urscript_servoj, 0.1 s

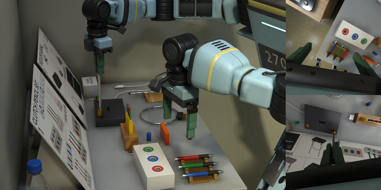R joints 96 60 -66 84 81 -100 -165, 526 -441 212, -1 0 -100, -11 99 0, 8. L joints 104 14 -81 90 -96 98 -105, 485 19 211, 0 0 -100, 0 -100 0, 110. Torso joints 455. Base. Camera 1068 978 795, -41 -82 -41, -90 45 0
servoj([1.6669, 1.0401, -1.1590, 1.4602, 1.4183, -1.7522, -2.8764]) # right
rq_move(237) # right
servoj([1.8181, 0.2478, -1.4057, 1.5659, -1.6809, 1.7073, -1.8396]) # left
rq_move(0) # left
set_torso([0.455])
set_base([0.000, 0.000, 0.0000])

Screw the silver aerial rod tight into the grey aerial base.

servoj([1.6677, 1.0330, -1.1582, 1.4505, 1.4164, -1.7618, -2.8445]) # right
rq_move(244) # right
set_base([0.000, 0.000, -0.0004])
